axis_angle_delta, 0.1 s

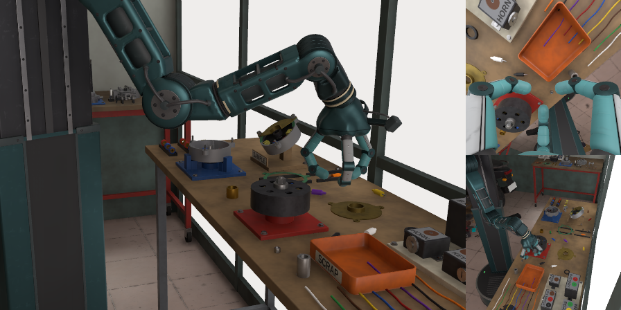R 415 332 155, 1 0 -100, -22 -98 0, 43, tips 0 -30 137, 26 15 137, -26 15 137. Base. Camera 1032 -524 480, -70 66 -26, 68 73 2

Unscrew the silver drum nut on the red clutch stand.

position: -5.3 1.3 -0.2; rotation: 0.06 0.09 0.99 5.5; gripper: 4.4; thumb: 0.0 0.0 -0.1; index: 0.0 0.0 0.0; middle: 0.0 0.0 0.0
base: 0.0 0.0 0.0
